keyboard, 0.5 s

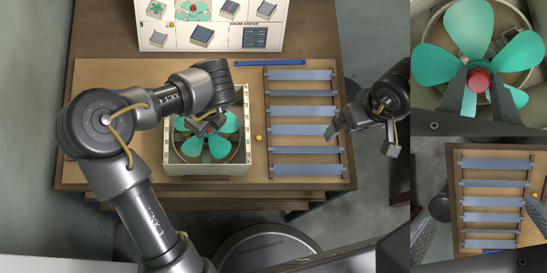R 328 789 278, 0 100 0, -97 0 -25, 110. L 16 938 336, 0 100 0, 64 0 77, 29. Base. Camera 1045, 1 95 31, 100 -1 0

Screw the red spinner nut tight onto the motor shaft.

L> e58 x28
